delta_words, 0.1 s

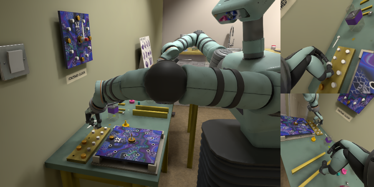R 69 292 909, 5 97 -25, -98 0 -20, 16, tips 13 19 90, 14 60 91, 5 36 62. L -188 381 667, -1 100 0, 78 0 -62, 3, tips 15 -27 89, 15 -48 91, 5 -36 58. Base. Camera 430, 0 34 94, 100 1 0

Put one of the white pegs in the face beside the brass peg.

R right 0t500500500i500500500m500500499 L right 48 up 2 near 6 tipaway 0 close 3t500492498i501508497m500500497 B500500500
